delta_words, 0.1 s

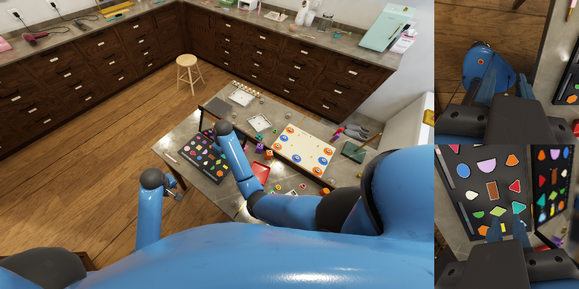R 18 728 412, -3 100 7, 63 -4 78, 22. L -216 731 213, 1 99 12, 70 -9 71, 37. Base. Camera 825, 0 84 54, 100 0 0

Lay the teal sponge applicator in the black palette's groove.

R right 61 up 7 near 24 tipaway 3 ccw 1 L right 0 tipaway 0 B500500500
